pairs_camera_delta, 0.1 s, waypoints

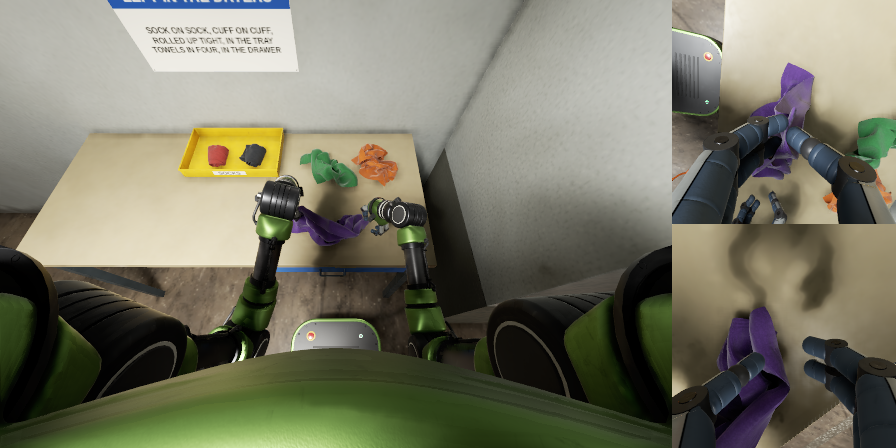R 128 -2 889, -11 33 94, 63 75 -19, 34, tips 0 -26 145, 12 25 147, -12 25 147. L -131 -44 757, -2 33 95, -12 -94 32, 0, tips 0 10 147, 12 -5 148, -12 -8 148. Base. Head 0 63. Camera 1693, 0 -45 -89

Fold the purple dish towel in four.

R: position x=+0 y=-1 z=-1 rotation rx=-0.3 ry=+0.1 rz=+0.0 grip=-1 thumb thumb_x=+0 thumb_y=-1 thumb_z=+1 index index_x=+0 index_y=+0 index_z=+0 middle middle_x=+0 middle_y=-1 middle_z=+0 | L: position x=+0 y=+0 z=-1 rotation rx=-0.6 ry=+0.1 rz=+0.0 thumb thumb_x=+0 thumb_y=-28 thumb_z=-15 index index_x=+0 index_y=+21 index_z=-11 middle middle_x=+0 middle_y=+24 middle_z=-12 | base forward=+0 left=+0 turn_left=+0.0 | head pan=+0.1 tilt=+0.0
